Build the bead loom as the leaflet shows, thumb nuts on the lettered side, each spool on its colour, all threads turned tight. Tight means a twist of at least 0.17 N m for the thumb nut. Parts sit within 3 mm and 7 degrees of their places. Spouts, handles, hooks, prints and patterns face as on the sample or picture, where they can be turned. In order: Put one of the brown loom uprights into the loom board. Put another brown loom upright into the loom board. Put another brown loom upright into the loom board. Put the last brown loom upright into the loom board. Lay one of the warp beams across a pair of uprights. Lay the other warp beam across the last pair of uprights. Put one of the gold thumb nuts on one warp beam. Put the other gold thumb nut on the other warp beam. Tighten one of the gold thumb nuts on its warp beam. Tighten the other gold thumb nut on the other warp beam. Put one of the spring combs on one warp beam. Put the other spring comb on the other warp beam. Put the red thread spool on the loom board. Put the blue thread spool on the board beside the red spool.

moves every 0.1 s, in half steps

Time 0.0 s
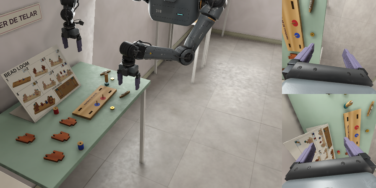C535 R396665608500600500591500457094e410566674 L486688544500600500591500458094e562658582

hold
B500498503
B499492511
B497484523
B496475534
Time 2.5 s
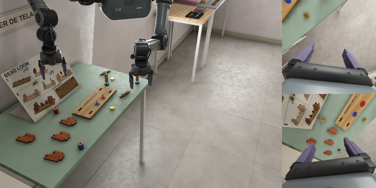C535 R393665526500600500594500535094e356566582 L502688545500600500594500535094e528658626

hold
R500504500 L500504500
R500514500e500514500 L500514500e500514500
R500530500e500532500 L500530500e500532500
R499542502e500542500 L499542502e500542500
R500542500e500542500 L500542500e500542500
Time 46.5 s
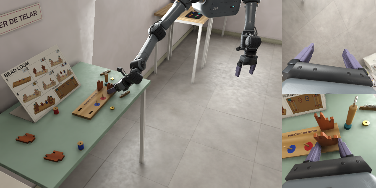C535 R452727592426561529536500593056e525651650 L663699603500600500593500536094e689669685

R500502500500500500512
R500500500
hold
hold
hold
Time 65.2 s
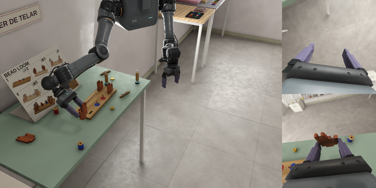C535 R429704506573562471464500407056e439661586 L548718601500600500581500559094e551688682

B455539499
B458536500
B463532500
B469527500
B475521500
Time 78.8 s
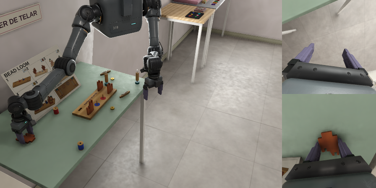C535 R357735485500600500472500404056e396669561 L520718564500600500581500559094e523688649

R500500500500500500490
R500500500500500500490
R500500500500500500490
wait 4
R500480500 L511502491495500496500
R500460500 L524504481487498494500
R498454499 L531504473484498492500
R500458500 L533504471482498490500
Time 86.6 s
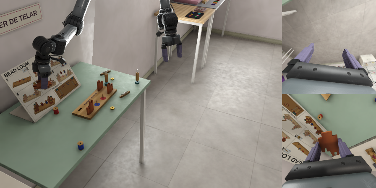C535 R380671516478597504552515416056e405625600 L546663579514596476580503560094e540633678

R525506509509450510500
R526508511509450510500
R527510514510450508500
R528510516510450508500
R528510516510452508500
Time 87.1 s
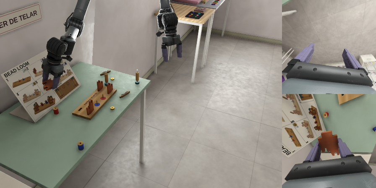C535 R388673520467595499585529456056e403630608 L546663579514596476580503560094e540633678

R529514519510452508500
R533516520510450508500
R535516523511450506500
R536518525511452506500
R537520528513452506500
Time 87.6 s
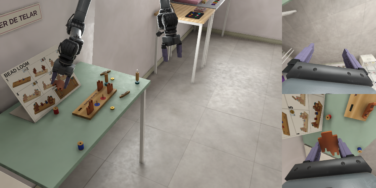C535 R397678526463593491593537502056e402636618 L546663579514596476580503560094e540633678

R541520529513450506500
R542522532513450505500
R543524536515452505500
R544526538515452505500
R546526539515452505500
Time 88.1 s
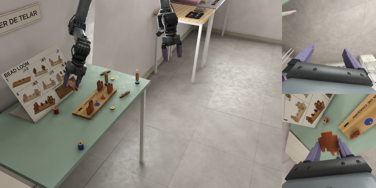C535 R409685536463592486578538550056e401640628 L546663579514596476580503560094e540633678

R546528544515450505500
R546528544514450503500
R547528548514452503500
R547526552516452503500
R547526554516452503500
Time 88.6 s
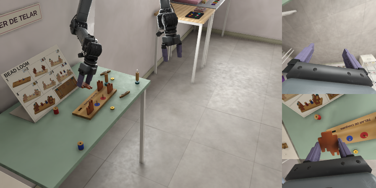C535 R422692549467593483544531584056e401643639 L546663579514596476580503560094e540633678

R546526556515452501500
R547524559513450500500
R548524563513450500500
R545524564515450501500
R546524569515450501500
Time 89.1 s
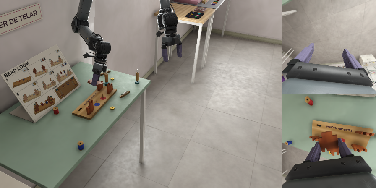C535 R435699567475595481498519598056e400644651 L546663579514596476580503560094e540633678

R545522571513452498500
R547522573514452496500
R546520575514452496500
R545520579512450496500
R543520583512450496500
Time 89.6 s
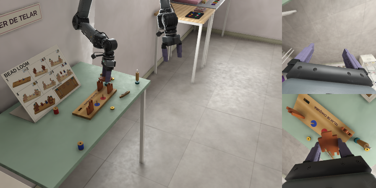C535 R448705588486598483453508588056e398642664 L546663579514596476580503560094e540633678

R544520585514452496500
R546518586514452496500
R544518587514452496500
R541518588515450494500
R544520587513450494500
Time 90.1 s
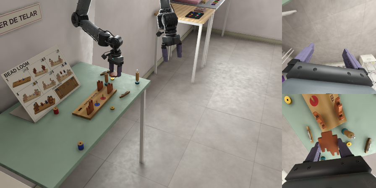C535 R460710612496600492418501557056e395640672 L546663579514596476580503560094e540633678

R546526588513452494500
R539534581512454496500
R531554562510466497500e492502468
R519570536507480498500e493504453
R509566518504490499500
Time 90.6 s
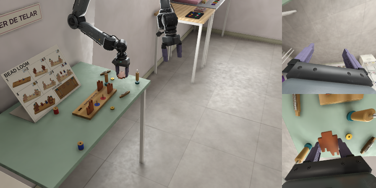C535 R468724629500600500404500528056e392640664 L546663579515596476580503560094e541633678

R501550503
R498528499
hold
hold
hold
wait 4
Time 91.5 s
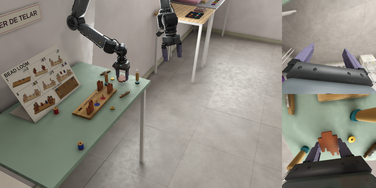C535 R468729629500600500404500528056e392640659 L546663579514596476580503560094e540633678

R500516500501500498500
R500532500
R500530500
R500520500500498500517
R500512500
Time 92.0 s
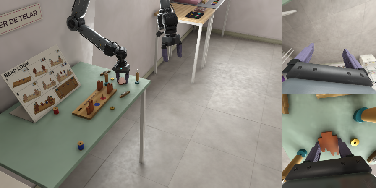C535 R468735630500600501404500527056e392641656 L546663579514596476580503560094e540633678

hold
hold
hold
hold
hold
hold
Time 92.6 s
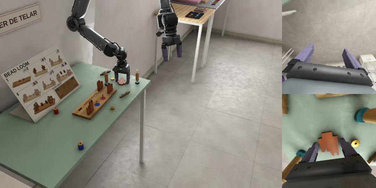C535 R468736629500600501404500527073e393641655 L546663579514596476580503560094e540633678

R500478500
R500454500501500498503
R499428502
R501408503
R502396501
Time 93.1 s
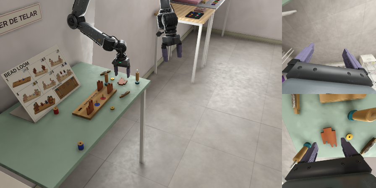C535 R468723630501600501404501527076e392639665 L546663579514596476580503560094e540633678

R503394499500502500500
R518402502501512498500e578496610
R539414505501522496500e570496573
R565440508501534492500e544504520
R586464509500544487500e517516474
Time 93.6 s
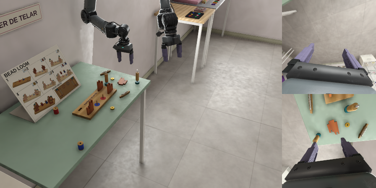C535 R477696631506600501409505542076e408639688 L546663579514596476580503560094e540633678

R592476509501548485500
R588480514501548485500
R583482518503550486500
R574482519505550487500
R567484525504550489500
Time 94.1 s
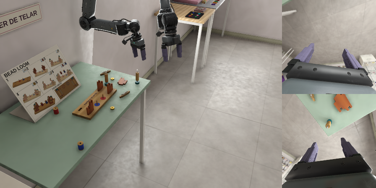C535 R500690635518598497440514579076e409645671 L546663579515596476580503560094e541633678

R556488528505550491500
R545492528507550492500
R538494530507552492500
R524498527504552495500
R512504521501550498500
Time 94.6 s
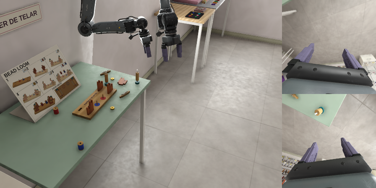C535 R512688643522597491485513598076e411647650 L546663579515596476580503560094e541633678

R500508519500550500500
R490512516499552502500
R481516512497552503500
R476518509496550505500
R471520505495550502500
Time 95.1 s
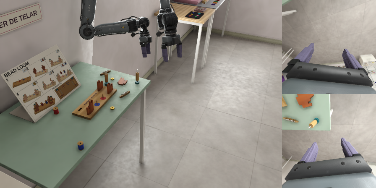C535 R508692646512597479533516593076e415644631 L546663579515596476580503560094e541633678

R469520504494550500500
R466522499492550497500
R465524496491550495500
R462524493487550494500
R460524488487550494500
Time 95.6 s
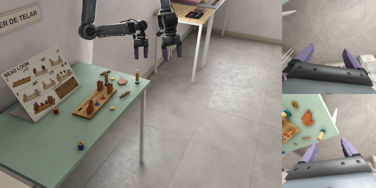C535 R499698646503594467573521566076e419640618 L546663579514596476580503560094e541633678

R458526486486548491500
R455526482485548488500
R452522475484548486500
R448522472484546486500
R447522469484544486500
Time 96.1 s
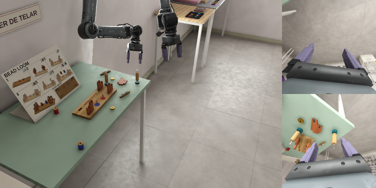C535 R486705640495589454596517523076e422635608 L546663579514596476580503560094e540633678

R446522466482544485500
R443520463480546485500
R443524463480544485500
R450540468481538487500
R459556473485532488500
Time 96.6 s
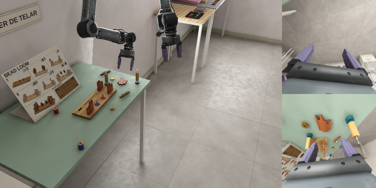C535 R471713630486580442598503481076e423631602 L546663579514596476580503560094e540633678

R477558488492520493500
R491548497
R500526500
R500508500
hold
